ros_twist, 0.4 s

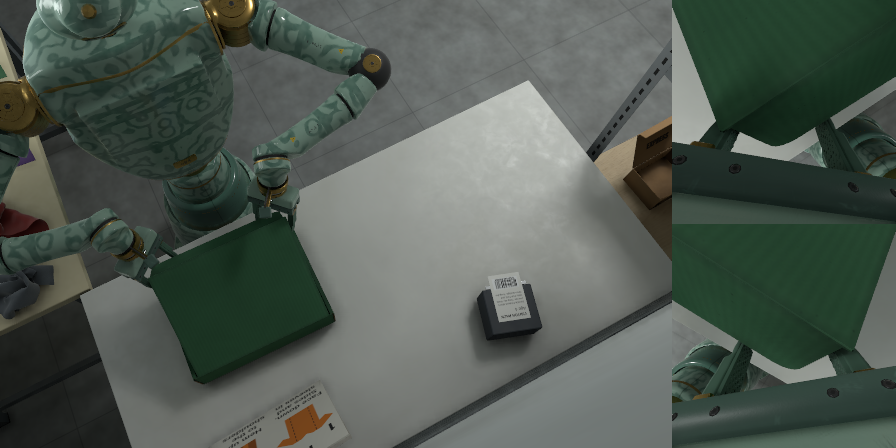R 376 -155 956, 25 20 -95, 67 -74 2, 75. L 389 130 957, 21 -22 -95, -74 -68 -1, 75. Base. Camera 938 78 2210, -35 13 -93, 46 89 -5

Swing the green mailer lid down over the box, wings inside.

right_twist: {linear: {x: 0.015, y: -0.024, z: -0.027}, angular: {x: 0.02, y: 0.01, z: 0.02}}
right_gripper: {position: 0.051}
left_twist: {linear: {x: 0.016, y: 0.023, z: -0.029}, angular: {x: -0.01, y: 0.01, z: 0.01}}
left_gripper: {position: 0.053}
cmd_vel: {linear: {x: 0.000, y: 0.000}, angular: {z: 0.000}}
